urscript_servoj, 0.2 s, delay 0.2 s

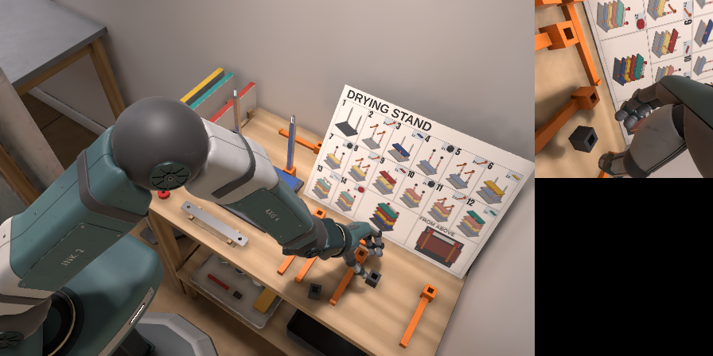R joints -53 43 111 -23 -51, 439 472 78, 59 1 -81, -2 100 0, 45, tips 15 17 124, 24 77 126, 7 77 125. Torso joints 612. Base. Camera 468 24 874, -33 51 -79, 84 55 1
servoj([-0.9215, 0.7503, 1.9352, -0.4097, -0.8846])
rq_move(135)
set_thumb([0.015, 0.017, 0.124])
set_index([0.024, 0.077, 0.126])
set_middle([0.007, 0.077, 0.125])
set_torso([0.612])
set_base([0.000, 0.000, 0.0000])

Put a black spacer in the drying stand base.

servoj([-0.9201, 0.8140, 1.9060, -0.4444, -0.8824])
rq_move(136)
set_thumb([0.015, 0.017, 0.125])
set_base([0.000, 0.000, 0.0003])
